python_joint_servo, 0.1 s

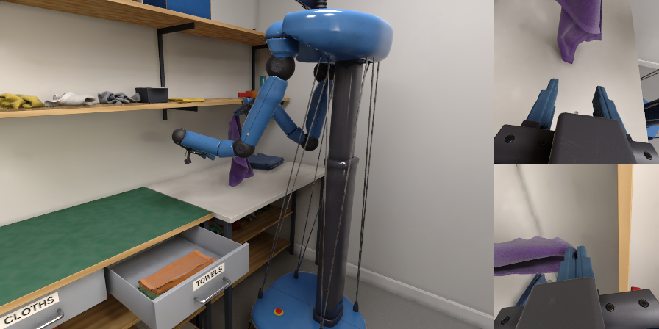R joints -31 3 137 -29 -77 -70, 535 -72 1236, 93 0 -37, 37 -1 93, 5. L joints 18 19 83 57 -111 -91, 526 173 1026, -1 -82 -58, -100 0 0, 50. Torso joints 796. Base. Camera -558 1259 1383, 59 -77 -25, -79 -61 1
right.servo_j([-0.538, 0.054, 2.392, -0.514, -1.345, -1.222])
right.gripper.move(0.005)
left.servo_j([0.309, 0.324, 1.447, 0.987, -1.943, -1.580])
left.gripper.move(0.050)
torso.move(0.796)
base.move(0.000, 0.000, 0.000)

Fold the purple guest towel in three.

right.servo_j([-0.533, 0.051, 2.395, -0.509, -1.343, -1.225])
right.gripper.move(0.007)
left.servo_j([0.306, 0.323, 1.451, 0.986, -1.942, -1.576])
base.move(0.000, 0.001, 0.001)
